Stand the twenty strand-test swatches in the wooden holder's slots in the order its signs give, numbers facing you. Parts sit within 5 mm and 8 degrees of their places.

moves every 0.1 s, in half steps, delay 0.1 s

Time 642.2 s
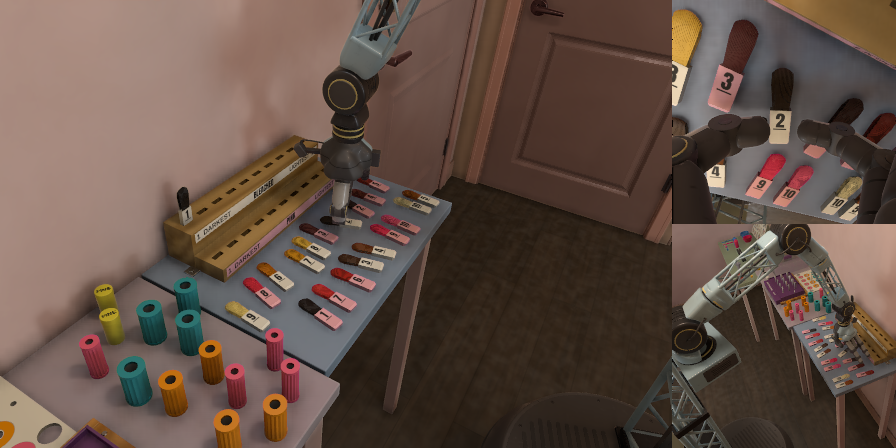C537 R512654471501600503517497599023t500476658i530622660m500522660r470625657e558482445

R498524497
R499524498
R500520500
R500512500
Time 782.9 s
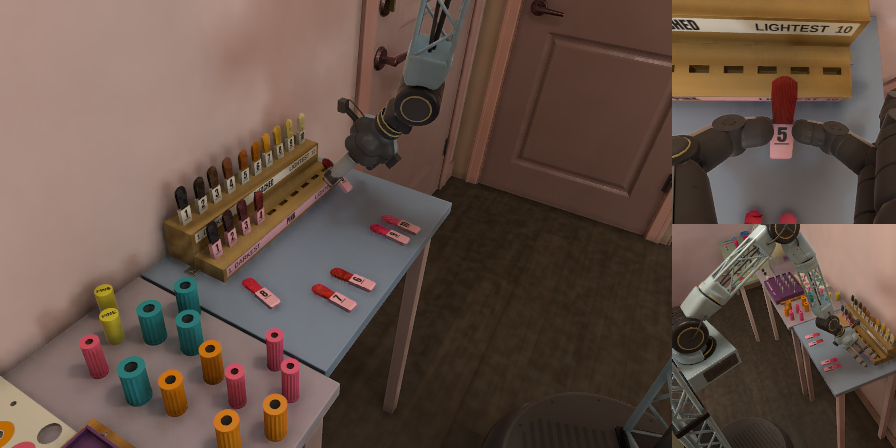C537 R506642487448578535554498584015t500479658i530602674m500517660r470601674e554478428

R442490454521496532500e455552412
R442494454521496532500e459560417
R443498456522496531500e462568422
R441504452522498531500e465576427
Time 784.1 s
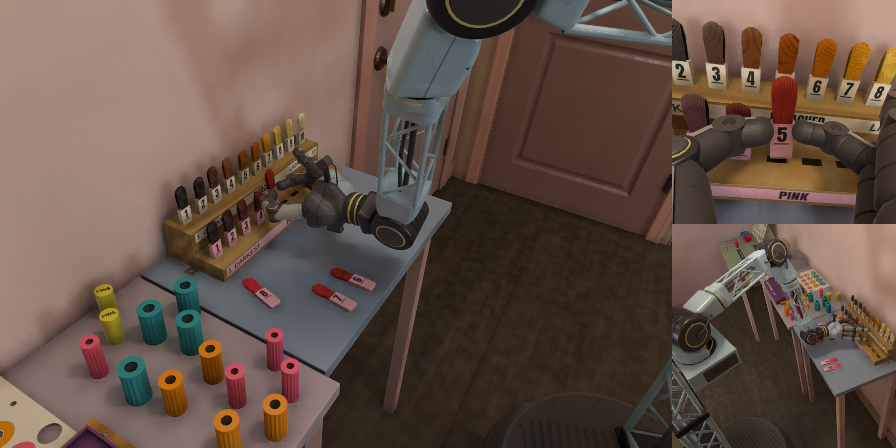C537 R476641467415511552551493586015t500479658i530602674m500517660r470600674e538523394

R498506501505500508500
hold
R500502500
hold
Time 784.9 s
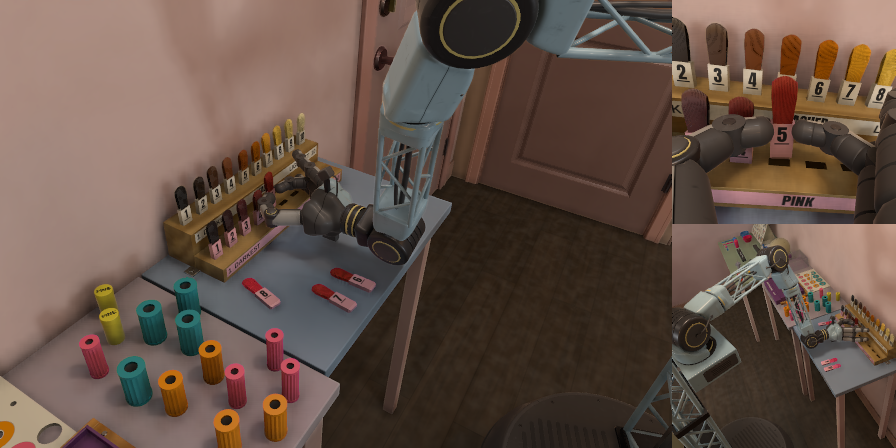C537 R476643467415506553553493585015t500479658i530602674m500517660r470600674e537528394

R500516500
R501512502502500499500
R500512500
R502510499502500499500
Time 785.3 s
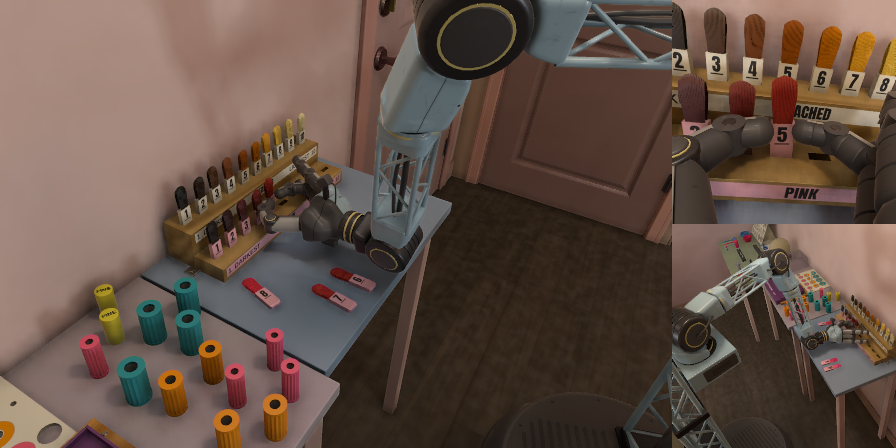C537 R476646467416506554553492584015t500479658i530602674m500517660r470600674e537531394

R502506499
R500504500
hold
hold
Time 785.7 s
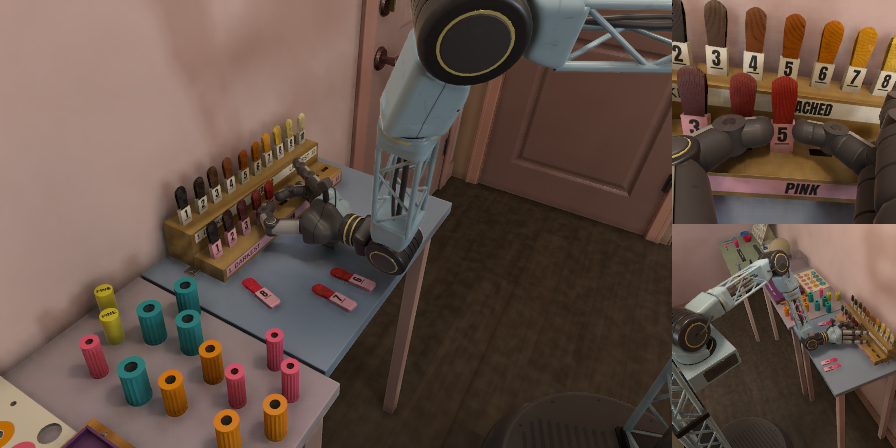C537 R476647467416506554553491584015t500479658i530602674m500517660r470600674e537532394

hold
R503500501t500503499i500503498m500496498
R503500501500498500500t500499500i500501500m500499500e500502493
Rm500501500
Rt500499500
Rt500498500m500502500
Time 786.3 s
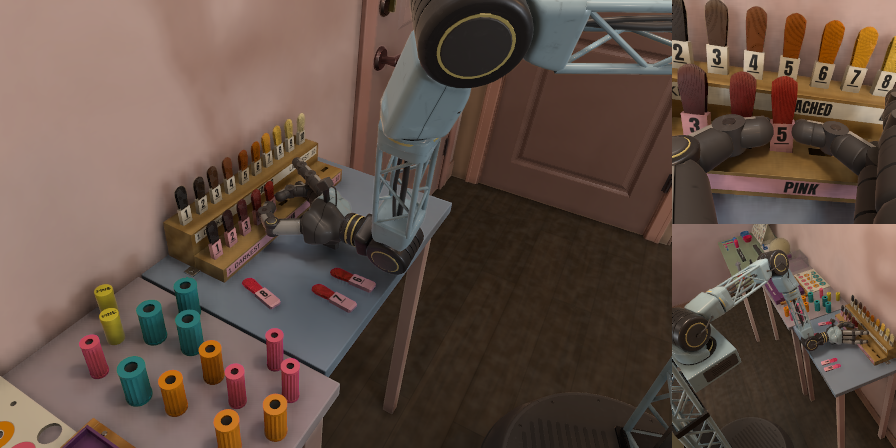C537 R476647467415506553552491585015t500478658i530602674m500517660r470600675e537533393

Rm500503500r500502499
Rt500497500i500504498m500505500r500506497
R502500499m500504500r500506496
R505500497499500498500r500505497
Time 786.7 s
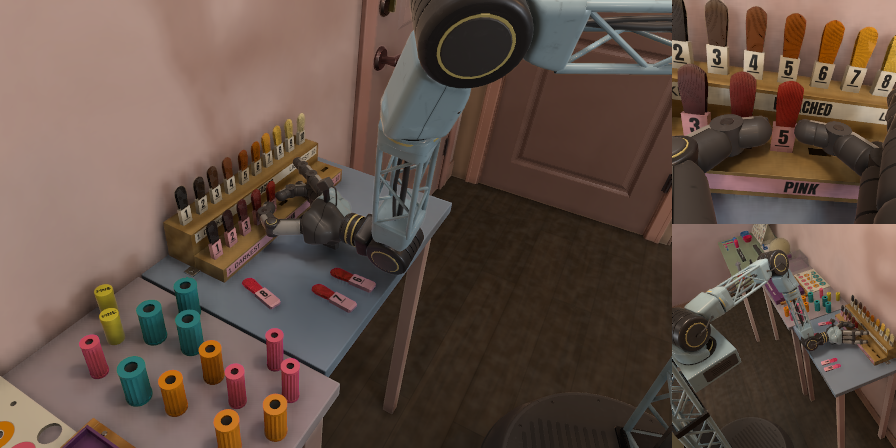C537 R476647467415506553552491585022t500476658i530605672m500521660r470604673e537533393

R512498492498500497500r500503498
R525494487493500493500
R536490479489500486500i500508495r500505496
R545486471485500476500i500507495r500511492
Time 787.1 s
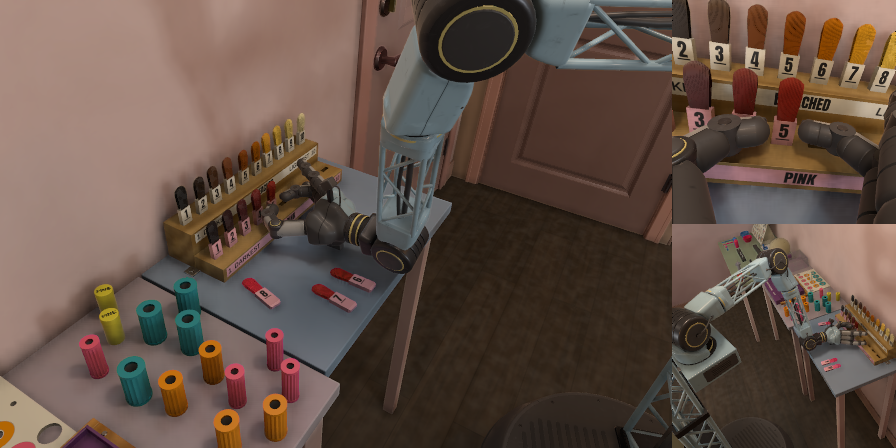C537 R480646465416512553552492585024t500475658i530604673m500523661r470607670e538526392

R553484464481502470500i500513490r500512491
R558486458478502466500t500501500i500510493r500511491e516392485
R561488454478500466500i500517487r500508494
R559490450480500465500
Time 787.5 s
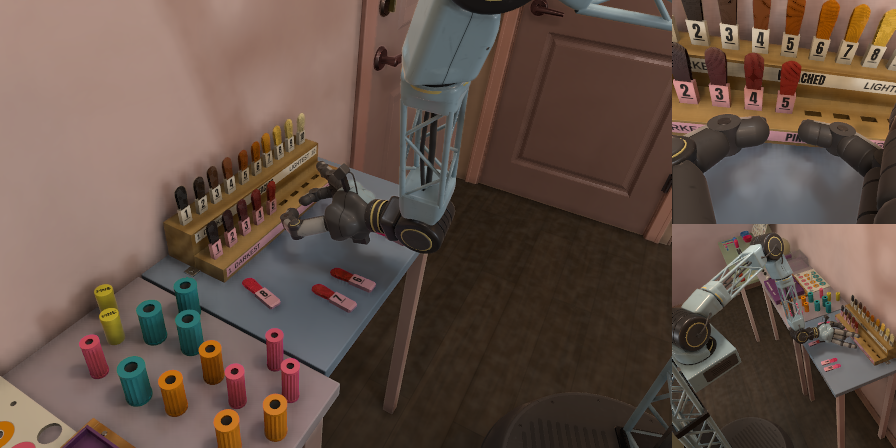C537 R490644458420533550551492586024t500475658i530611668m500523661r470619662e539510390

R556494450479502464500i500509493r500503497
R555498448477502465500i500505496
R555500448477502465500e532416506
R551504453477502465500e530424507
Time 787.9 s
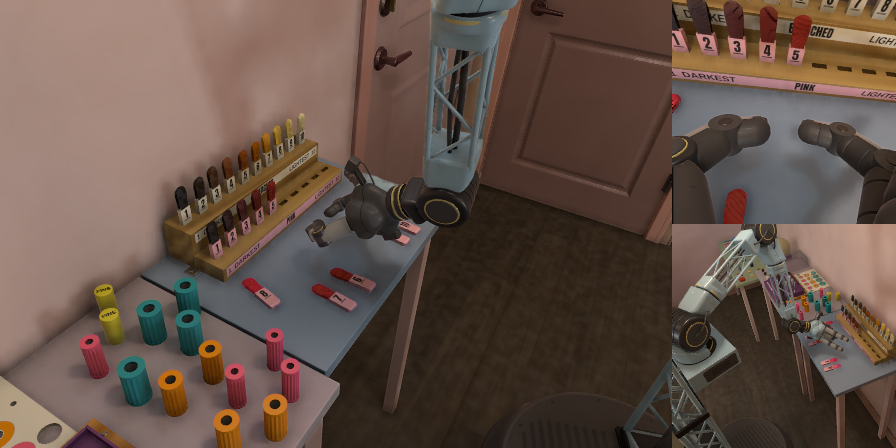C537 R504644445434562543550494586024t500476658i530624657m500523661r470624657e547486390

R545508452477500465500
R540512458479500464500
R531514463479502464500i500502498
R522514467477502465500
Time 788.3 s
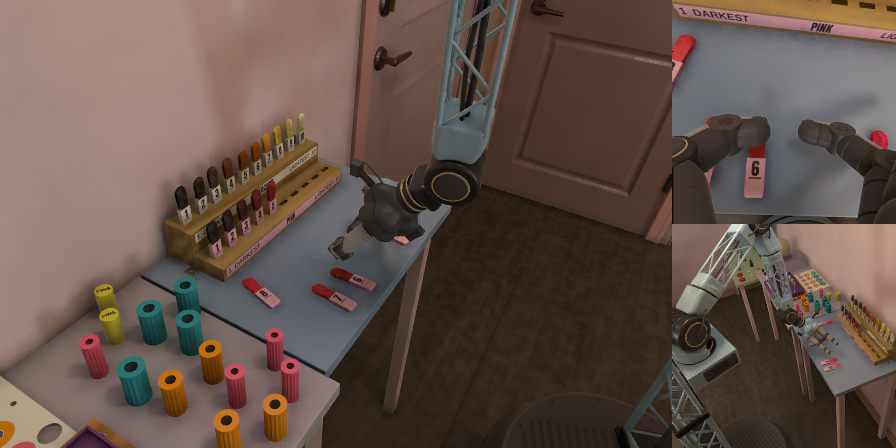C537 R514646435452582532549494587024t500476658i530623659m500523661r470624657e552474393

R515516471477502465500
R509518477479502464500
R501518480479502464500i500503497
R494518487477502465500
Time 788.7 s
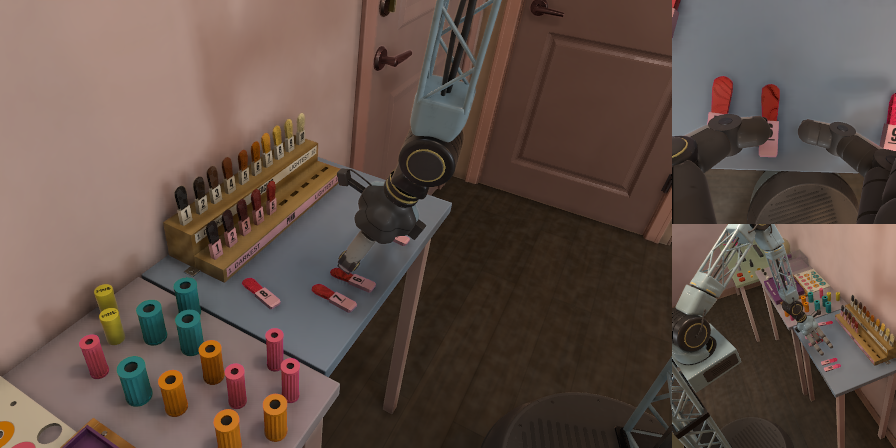C537 R518650429475595520550495587024t500476658i530623659m500523661r470624657e553471400

R491516494477500465500
R491514497478500466500
R492510498481502470500
R494506499486502478500
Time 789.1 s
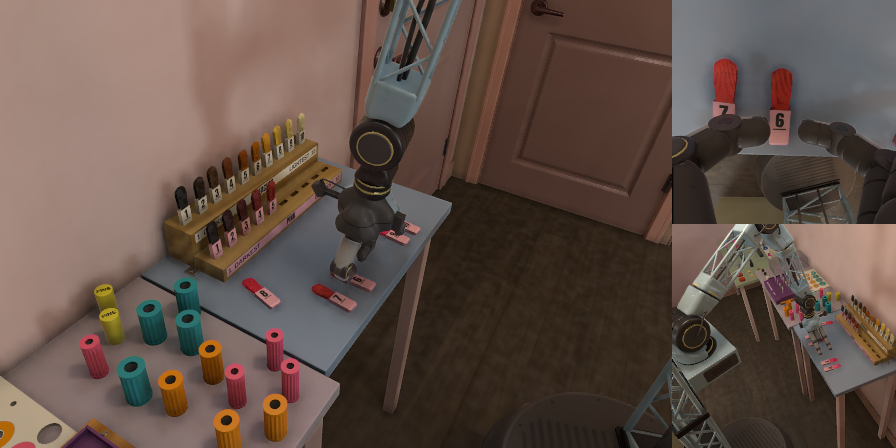C537 R517654426499600505549496587024t500476658i530622659m500523661r470624657e552475409

R497502502491500487500
R498502501
hold
hold
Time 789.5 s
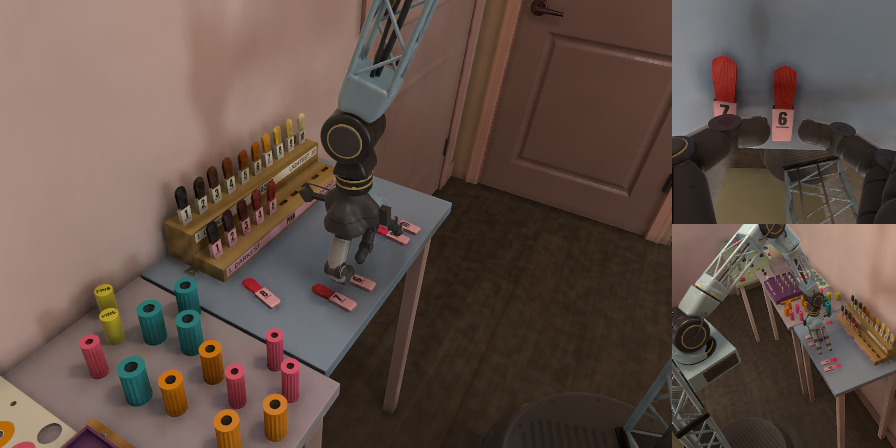C537 R517654426508600499549497587024t500476658i530622659m500523661r470624657e551477411

hold
R500510500
R499520498
R499526498
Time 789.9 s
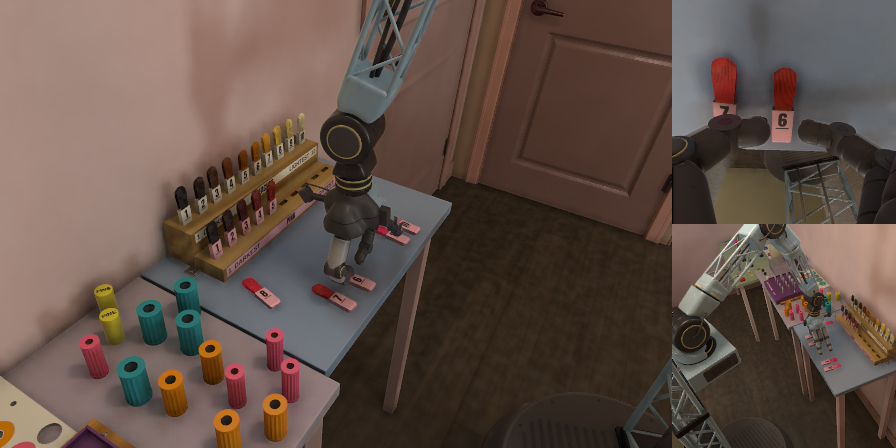C537 R517656426508600499549497587024t500476658i530622659m500523661r470624657e550479411

R500524500
R501518502
R500512500
hold
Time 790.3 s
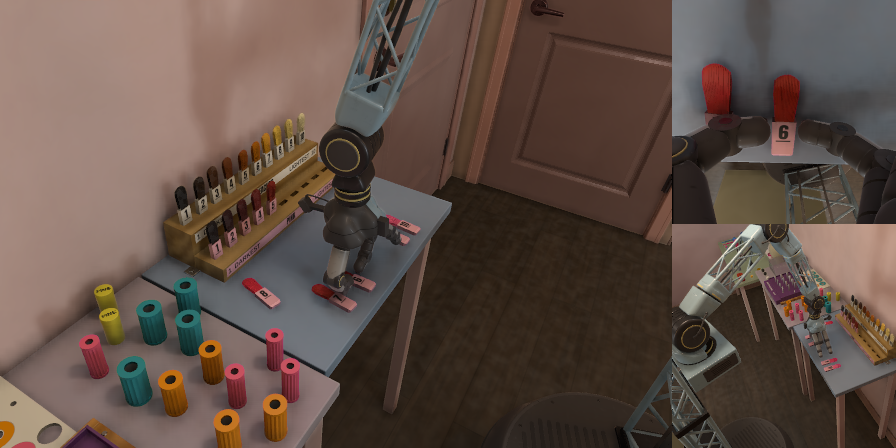C537 R517660426508600499549497587024t500476658i530622659m500523661r470624657e549482412

R500502500
Rt500499500
R500502500
hold
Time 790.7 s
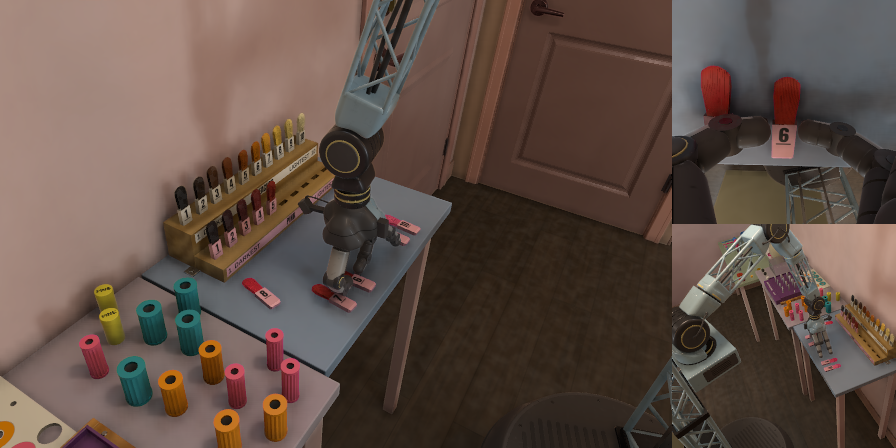C537 R517661426508600499549497587024t500476658i530622659m500523661r470624657e549482412

Rt500502501i500502498m500497500
R500502500502500499500t500505501m500494500
R500502500503500498500
R499502498505500497500t500504500m500494499
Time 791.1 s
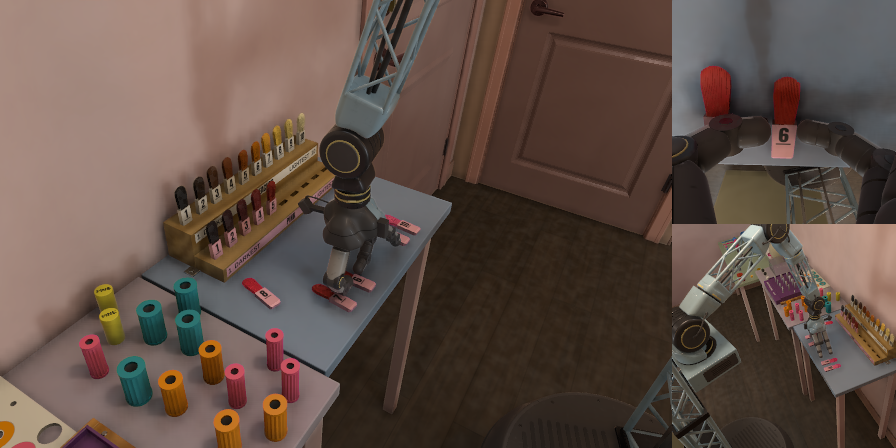C537 R517660426508600499549497587018t500478658i530622660m500519661r470624657e549482411

Rt500499500m500499500
R500502500505500497500t500500499i500502498m500496498r500499501
R500502500505500497500t500502498i500499500m500494497r500497503
R499500498505500497500i500497502m500495497r500495505
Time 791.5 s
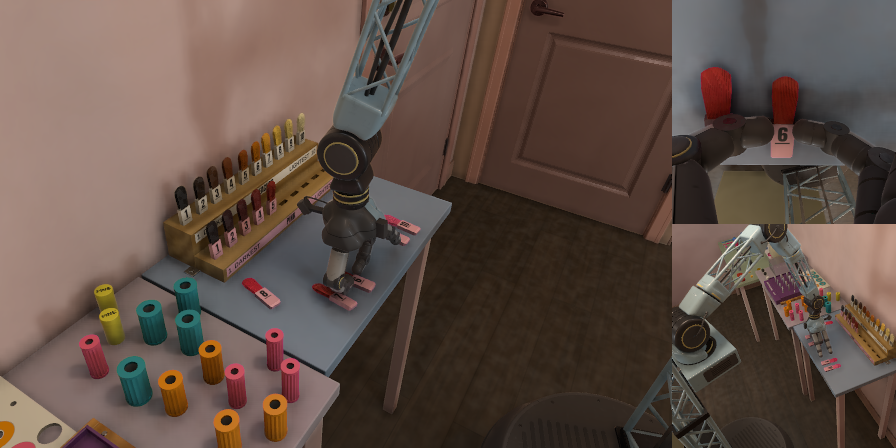C537 R517660426509600502549494587015t500479658i530621661m500517660r470624657e548483407

R500498500505500497500t500504498i500496503m500493497r500492506
R500498500504498500500i500497502r500492506
R502496499504498502500t500505498i500498501m500492496r500492506
R504488500506500510500i500499501m500491496r500492505
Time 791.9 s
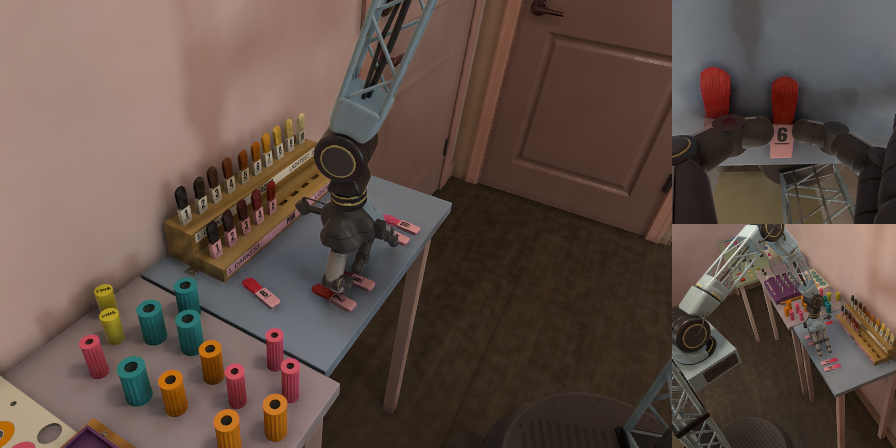C537 R517660426510599505548491587015t500479658i530611668m500517660r470615664e548483404

R503482501509500518500i500500499r500492505
R502476506515498526500i500501499r500492505
R500474514518496531500r500492505
R495468522517496534500i500494504r500492505
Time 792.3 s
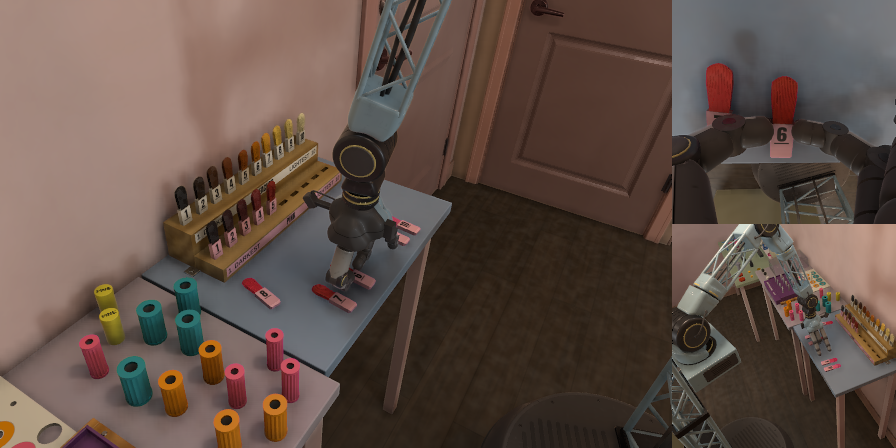C537 R517656428495599513549491587015t500479658i530608670m500517660r470606670e551476398

R492466529518498536500m500492496r500491504
R487464539520498535500i500495503r500493504e508486469
R481464545520498535500e504496469
R472466549520498535500e497508481
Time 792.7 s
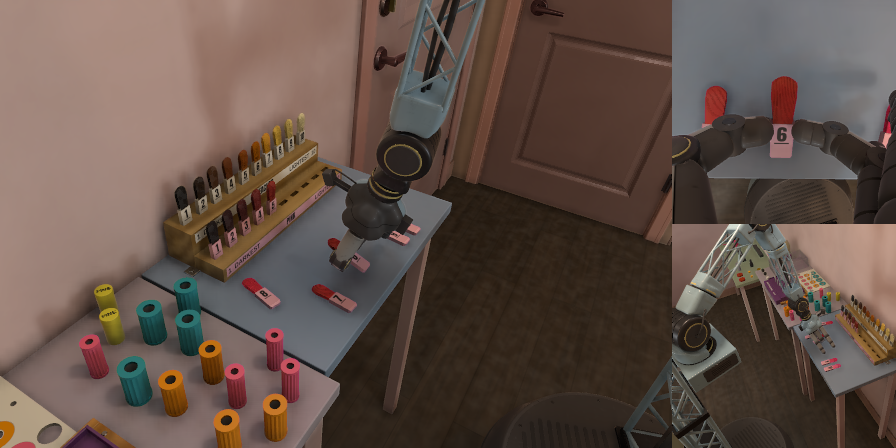C537 R514649434473593524549492587015t500479658i530603673m500517660r470597675e553472395

R466470555520498535500e490518488
R460476559520498535500i500499500r500499500e483532492
R455482560520498535500
R455486563521498536500i500498501
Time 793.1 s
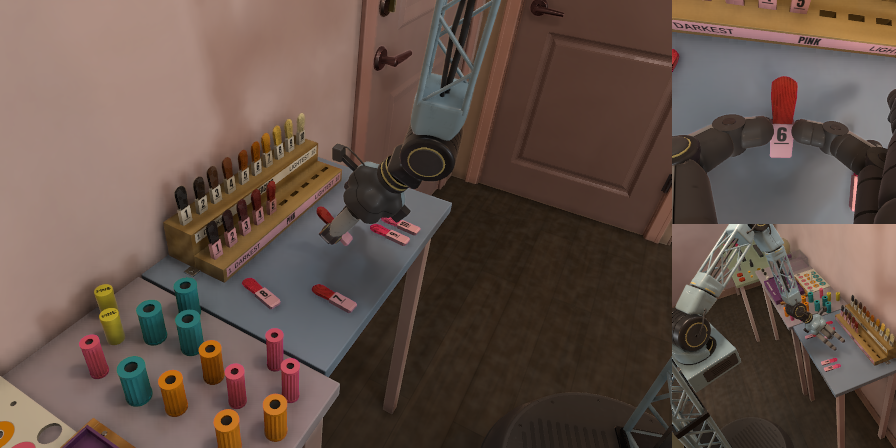C537 R505642447448577536550493587015t500479658i530602674m500517660r470595677e550477393

R454492565521498536500i500496502
R453498564520498535500
R452502562520498535500e468592509
R454504561521498536500e468600506
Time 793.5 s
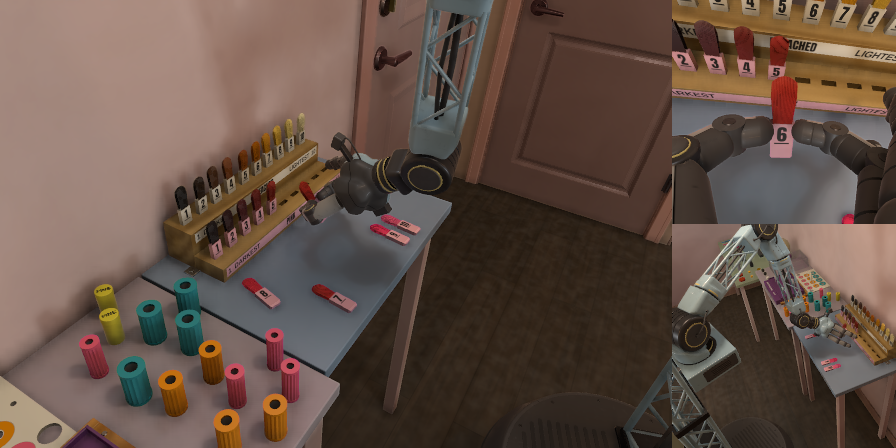C537 R495640461431556545550493586015t500479658i530598675m500517660r470595676e544492396

R456508554521498536500e470606509
R462510548521498536500i500498500e474608512
R468510539521498536500e479608511
R473512529519500533500i500498501e485604510
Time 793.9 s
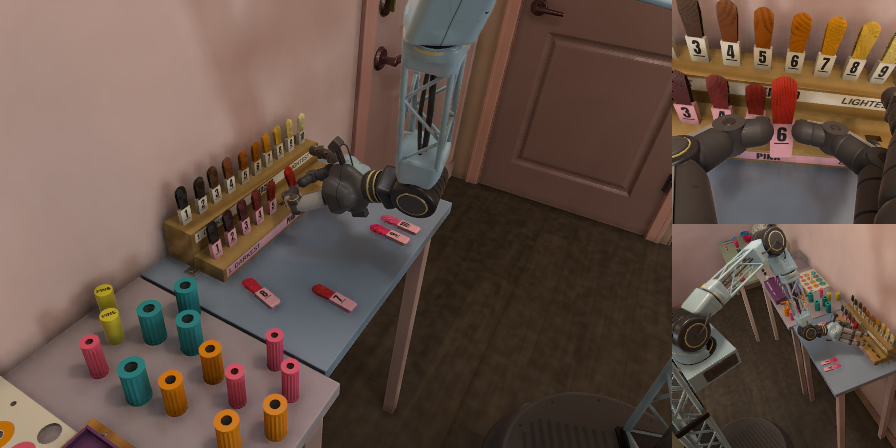C537 R486640472419529550550493586015t500479658i530596676m500517660r470595676e539513398

R479512519517500530500e490592506
R486510511512498523500
R493506507509500513500
R498502504504500507500
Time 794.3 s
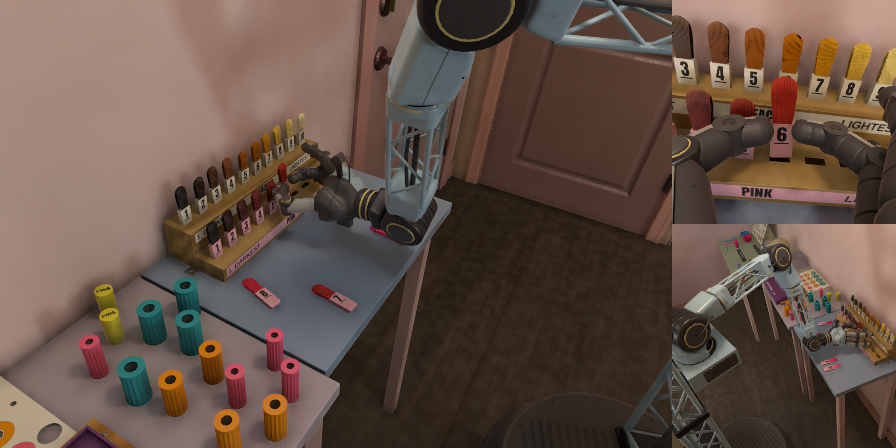C537 R482641476415508551551493586015t500479658i530595676m500517660r470595676e537527399

hold
hold
R499508498500502500500
R499516498
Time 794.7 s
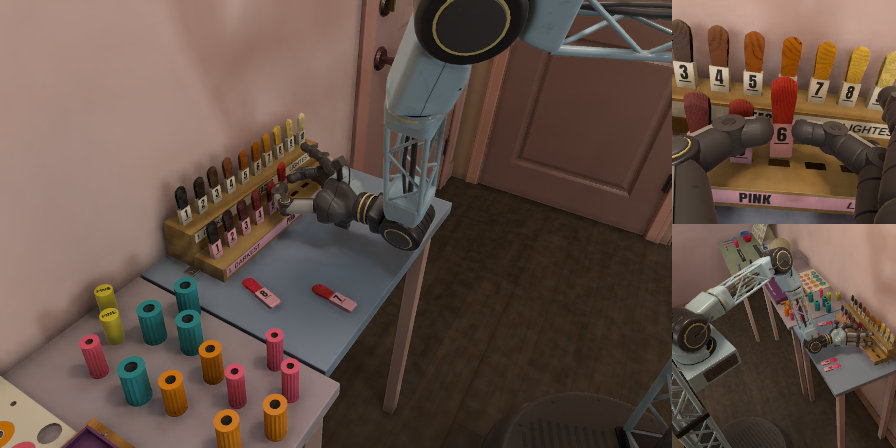C537 R482641476415506552551493586015t500479658i530595677m500517660r470595676e537529399

R500518500
R501516502
R501512502
R500510500
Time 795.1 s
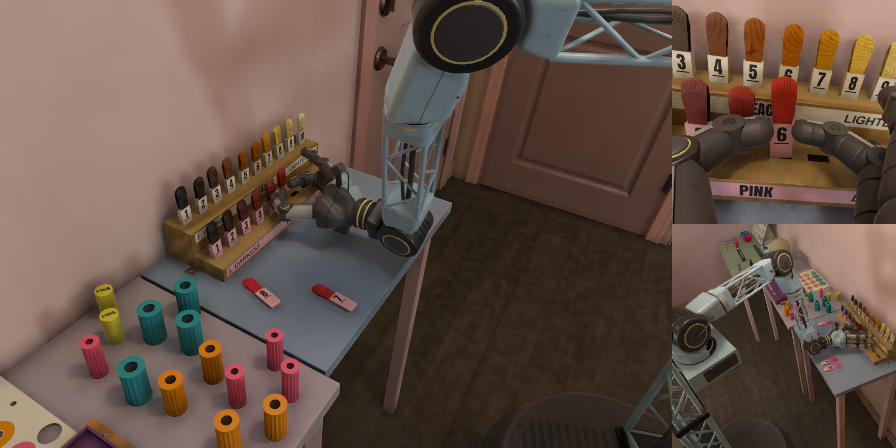C537 R482645476415506552552493585015t500479658i530595677m500517660r470595676e537532400

R500508500502500499500
R500508500
hold
hold
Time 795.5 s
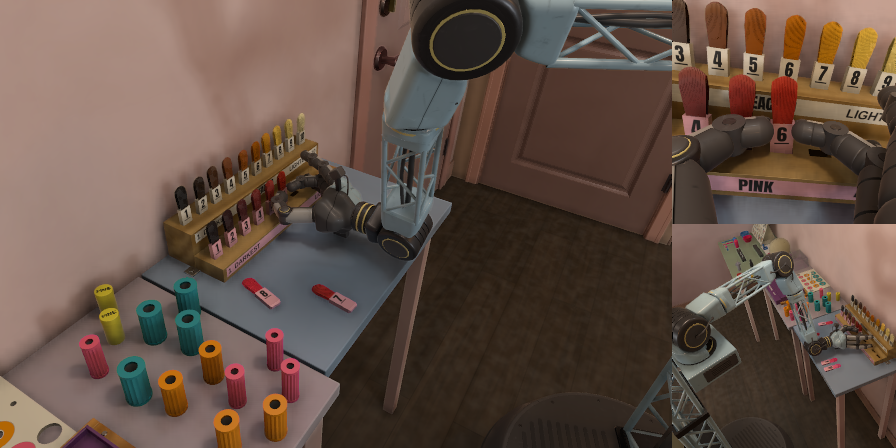C537 R481647476415506552552491585015t500479658i530595677m500517660r470595676e537533400

hold
R503500501t500503498m500496498
R503500501500498500500t500500499m500499500
R503500501t500499500m500501500
hold
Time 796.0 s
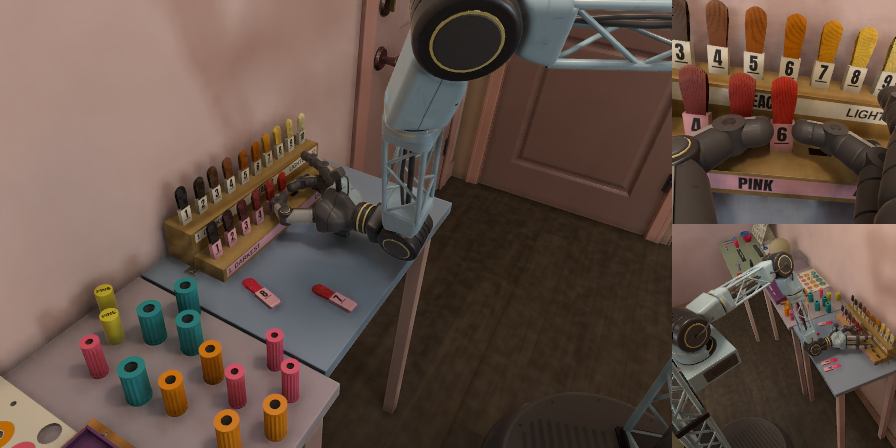C537 R482647476415506552551491585015t500478658i530595677m500517661r470595676e537533400

Rt500498500m500502500
Rm500502500
Rt500496500m500504500
R502500499t500497500
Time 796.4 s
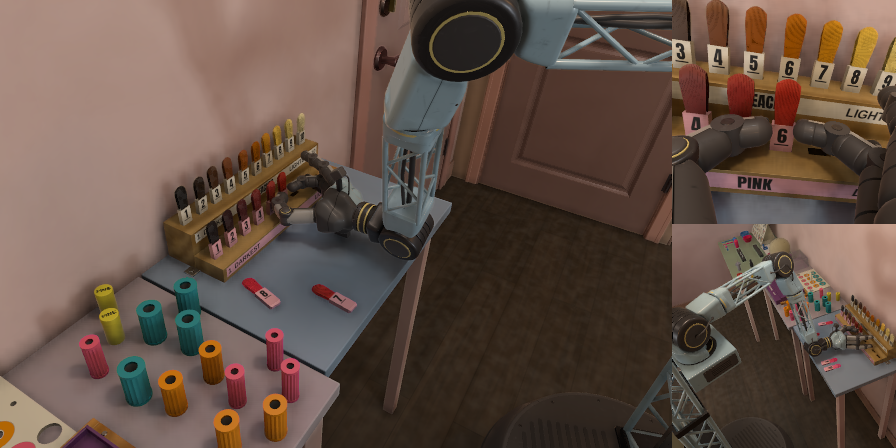C537 R482647476415506552551491586019t500477658i530595677m500519661r470595676e537533400

R507500496499500498500t500498500
R513498491496500498500
R524494485492500491500e497468488
R534490478488500484500e501444480
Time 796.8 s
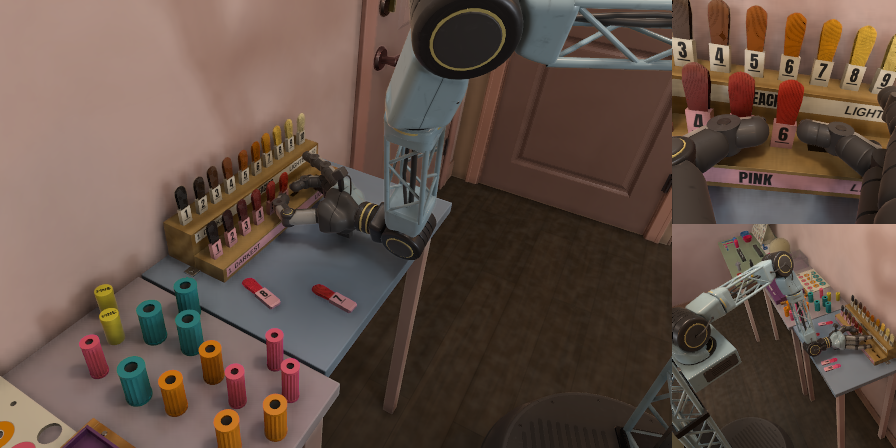C537 R484647475415509552551492586024t500475658i530595677m500522661r470595676e537530399

R542486466482502476500e505418482
R547486455479502471500i500513493m500501500r500514493
R548484445478502469500t500501500i500520488r500517491
R548488438477502467500i500522486r500520487
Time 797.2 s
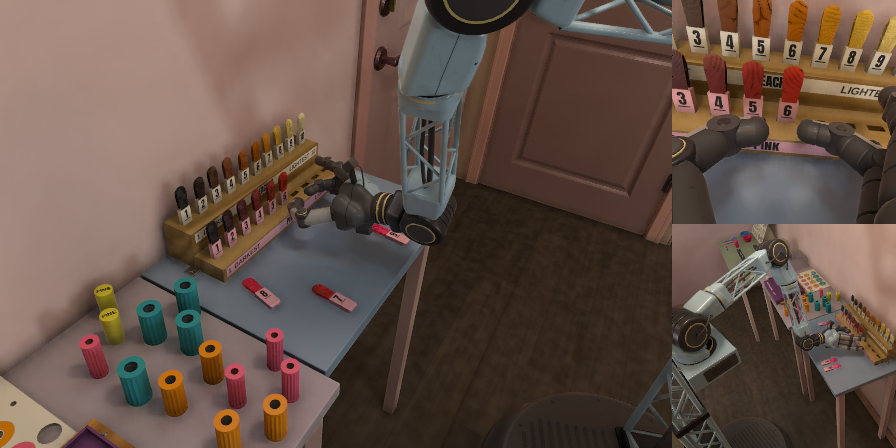C537 R493644467419531550550494586024t500475658i530601673m500522661r470602673e539511395

R544492431476502466500i500516489r500515490e526392481
R539494427476502466500i500511492r500513490e529398479
R538498423477502465500i500506495
R537500424477502465500i500503497r500505496
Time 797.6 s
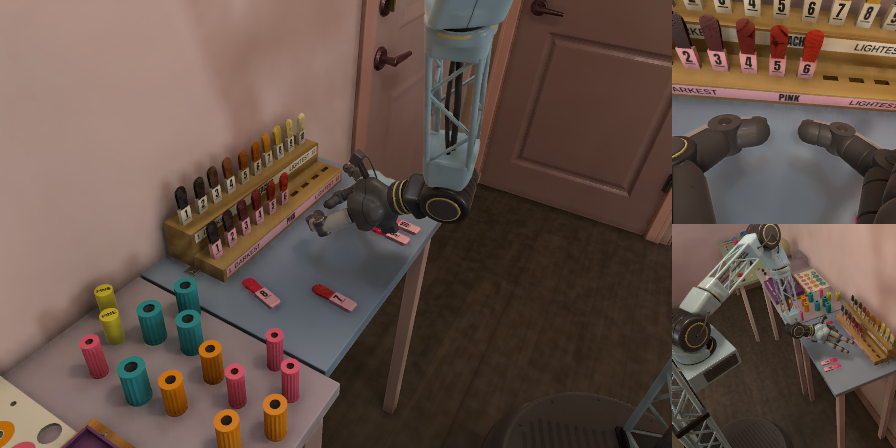C537 R503644451430557543551497586024t500475658i530622659m500523661r470621660e545490391

R533504426477504465500
R527506428476504466500i500503497
R521510432476504466500i500504496
R514514436477502465500
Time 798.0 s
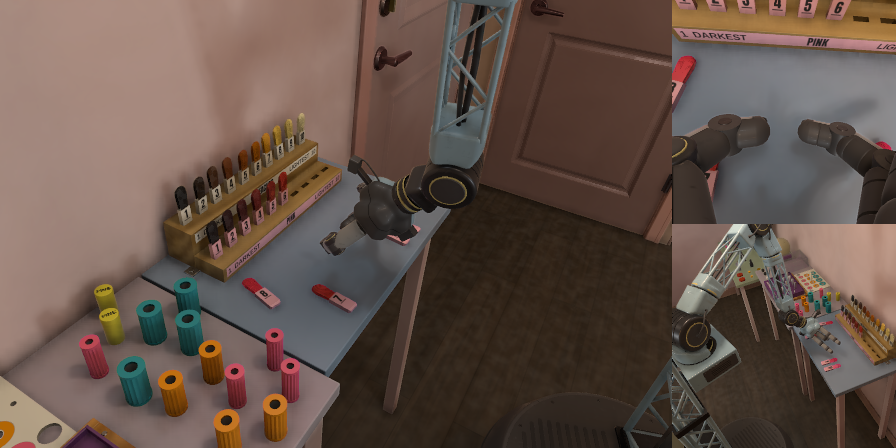C537 R511645435447578534553499585024t500475658i530621660m500523661r470625657e551476391

R505516442477502465500i500505496
R498516444477504465500
R491518453477504465500i500503497
R485518458477504465500
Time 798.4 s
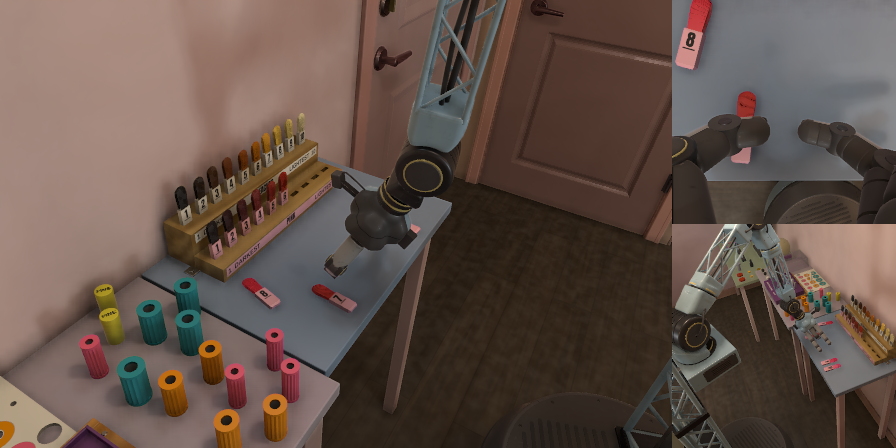C537 R512649423470593521555499584024t500475658i530625657m500523661r470625657e553471392

R480518465477504465500
R480516472478504466500
R484512482479504468500
R486510490482504471500e485530536
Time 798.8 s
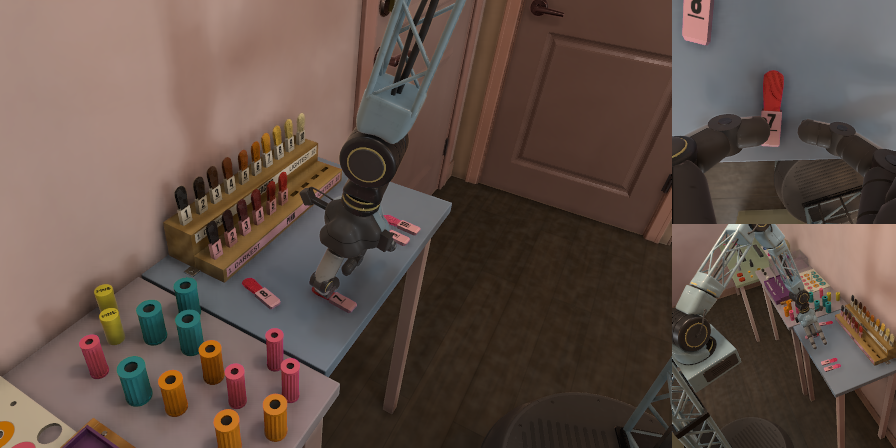C537 R510653415494600507557498582024t500475658i530625657m500523661r470625657e551476396

R490506495486502478500e487526532
R494504499491500487500e491520523
hold
hold
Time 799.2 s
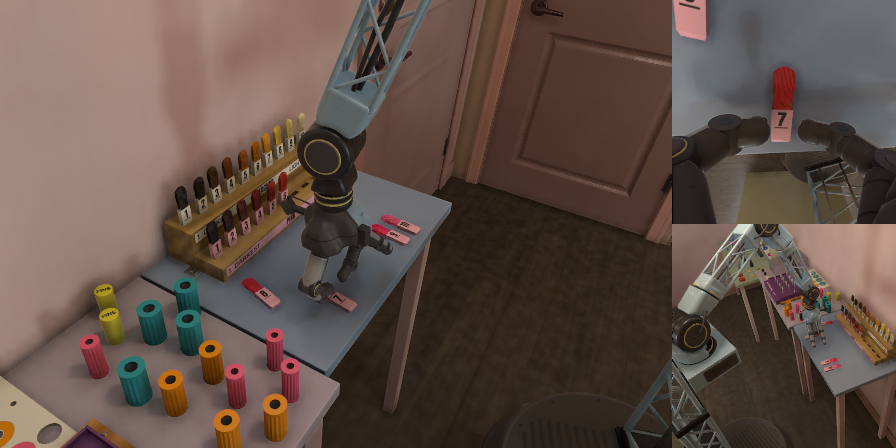C537 R508654414508600499558496582024t500475658i530625657m500523661r470625657e549479400

R500502500
R499512498
R499520498
R499524498
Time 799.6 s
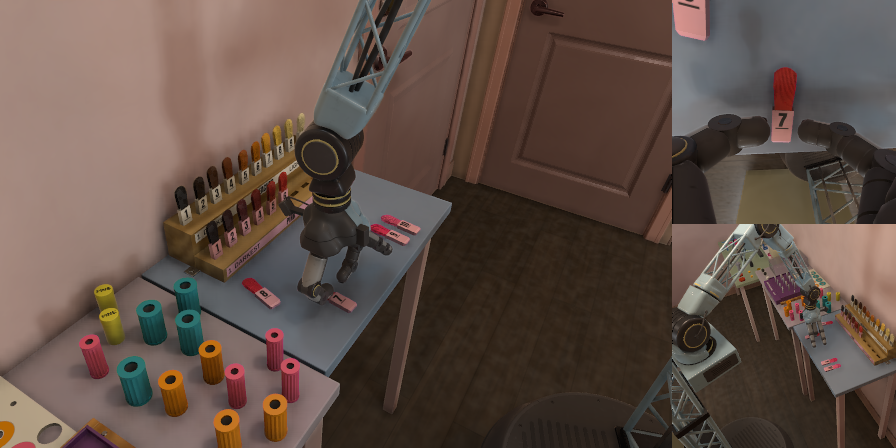C537 R508656414508600499558497582024t500475658i530625657m500523661r470625657e548481400

R500524500
R500520500
R500514500
hold
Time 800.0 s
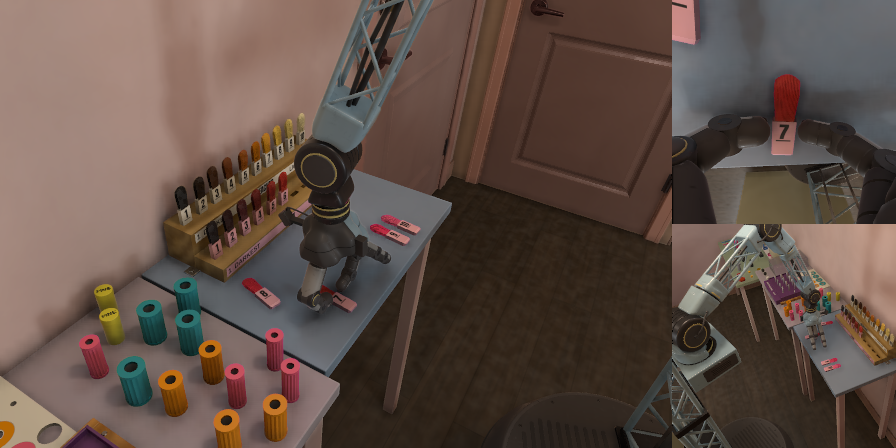C537 R508660414508600499558497582024t500475658i530625657m500523661r470625657e547485401

hold
hold
R500500500502500499500t500503500m500496499
Rt500505500m500494499
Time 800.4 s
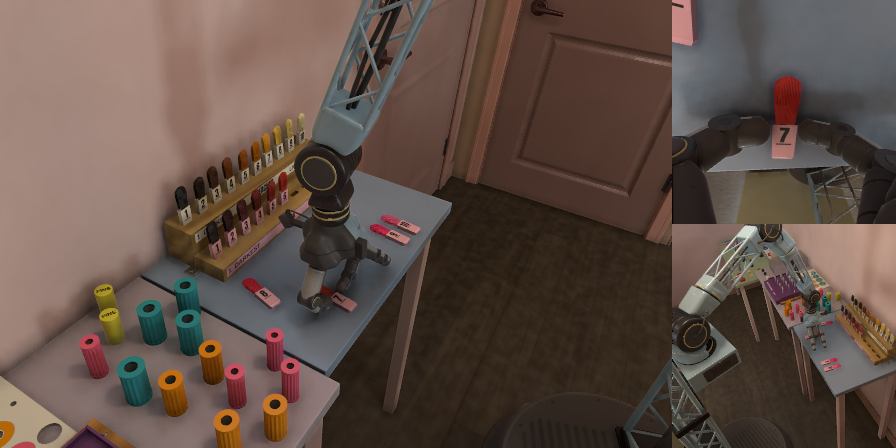C537 R508661414508600499558496582023t500476658i530625657m500522661r470625657e547485400

R500500500503500498500
R500498500t500504500m500495500
R499498498503500498500t500499499i500499501m500498499
R500500500503500498500t500501499i500495504m500496498r500497502
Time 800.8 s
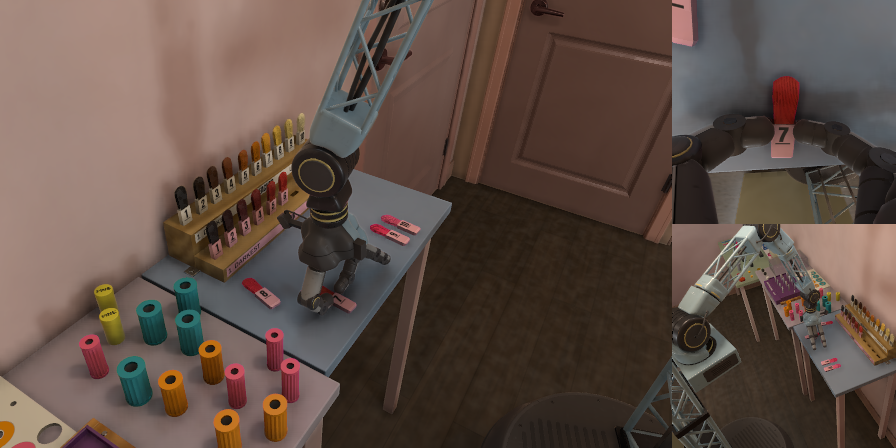C537 R508660414509600501558494581015t500479658i530625657m500518661r470625657e546485397

R500500500503500498500t500501498i500493506m500496497r500494505
R500496500503500498500t500504498i500493506m500494497r500493506
R500494500i500492506m500493497r500492506
R500494500504500502500t500505498i500492506r500492506
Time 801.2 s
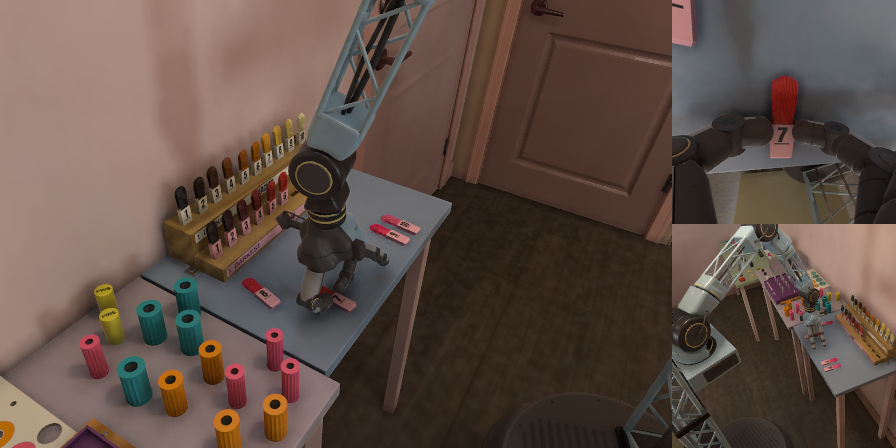C537 R508660414511599503558491581015t500479658i530617663m500517660r470617663e546486394

R503490501505498508500i500492506r500492506
R505484504508496516500i500492505m500492497r500492505
R506476513513496525500i500492505r500492505
R508474523518496531500i500492505r500492505
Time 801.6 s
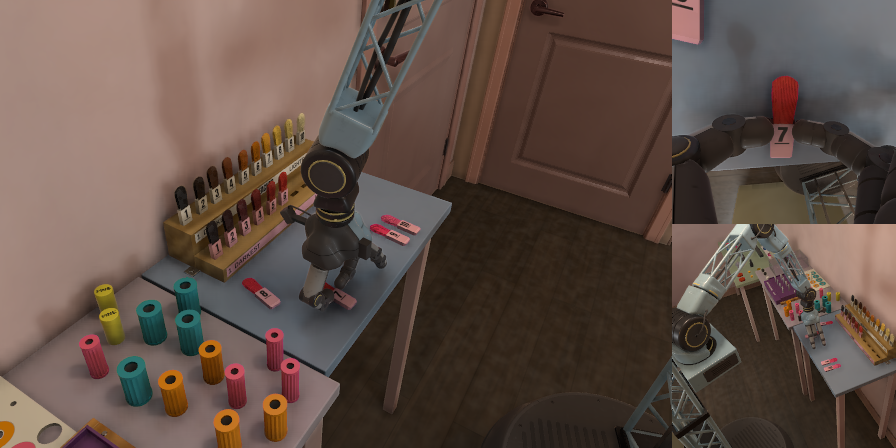C537 R508657415499600509557493582015t500479658i530607670m500517660r470607670e549480390

R506468534520496535500i500492505m500492496r500492505
R504466547520496535500
R500464559520496535500
R497464569520494535500e506490498
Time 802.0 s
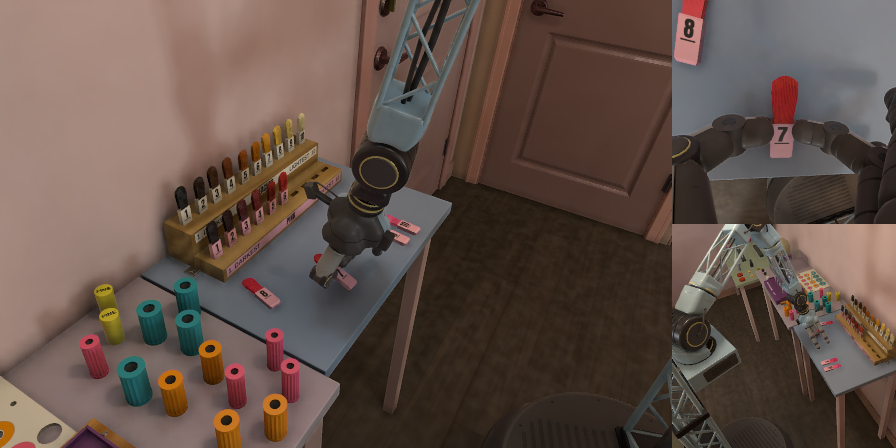C537 R508650425474594523556495583015t500479658i530599675m500517660r470600675e552473388

R490466578522494534500e500502500
R484472579522496534500e492514505
R479476585522498534500e484528513
R472480587522496534500e478542517
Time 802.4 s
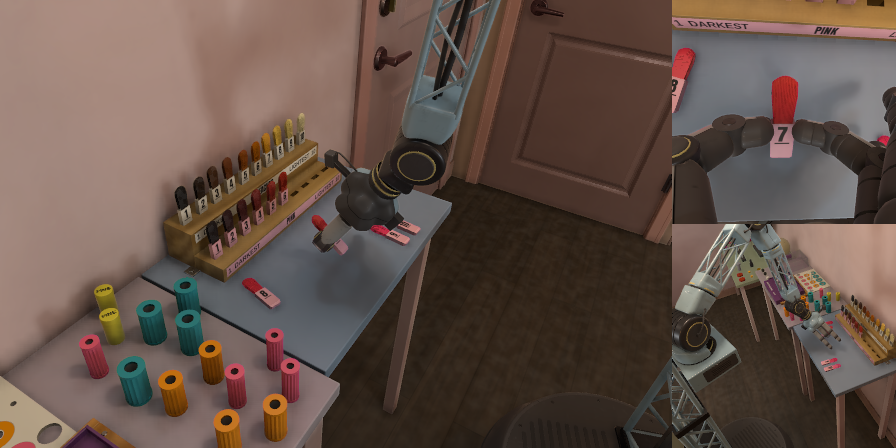C537 R504643442451580535554496584015t500479658i530599675m500517660r470599675e551475390

R472486589523496535500e472556520
R471492588523496535500e469570522
R470496590523496535500e466580524
R469500589522496534500e466592529
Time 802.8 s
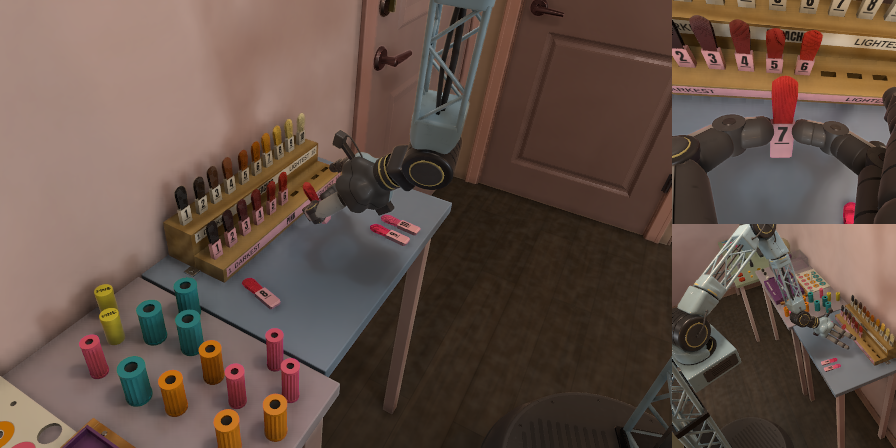C537 R498640462433559544552496585015t500479658i530599675m500517660r470599675e545488395

R470506583523498535500e468600528
R473510577523498535500e471608528
R476510566523498535500e475610523
R475510554522498534500
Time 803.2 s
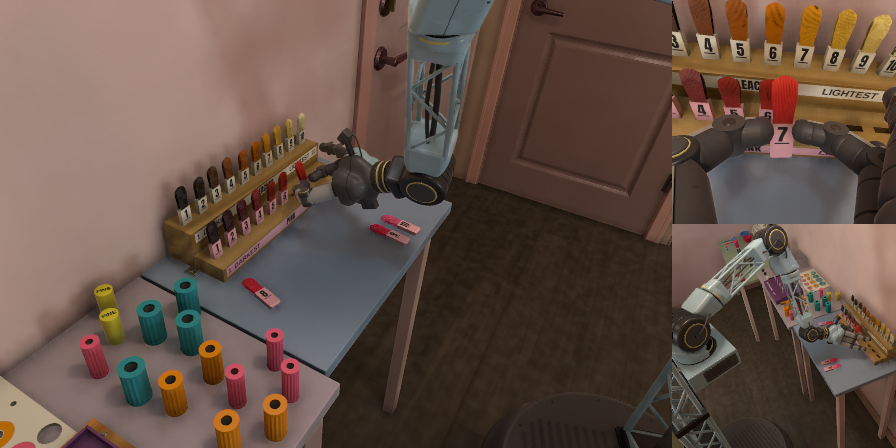C537 R491640478420534550551495586015t500479658i530599675m500517660r470599675e540509401

R479512537522498531500
R481512526521498529500
R488510515515498524500
R493506507509500513500
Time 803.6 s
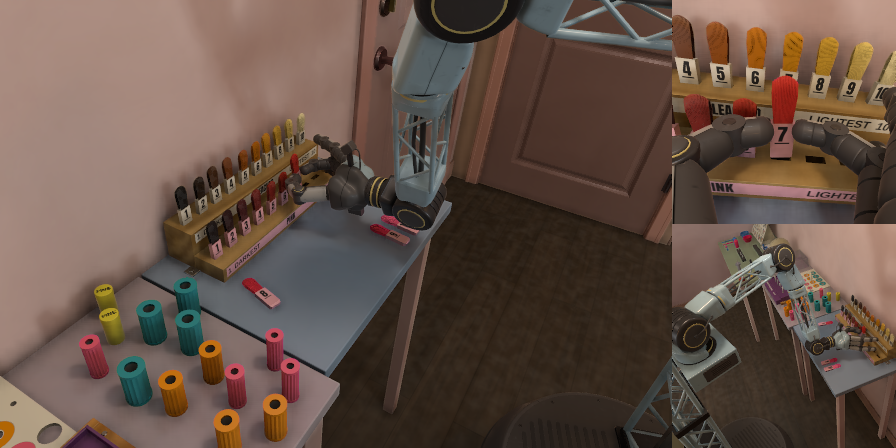C537 R487641484415510551551493586015t500479658i530599675m500517660r470599675e538527405

R497502502504500507500
hold
hold
hold
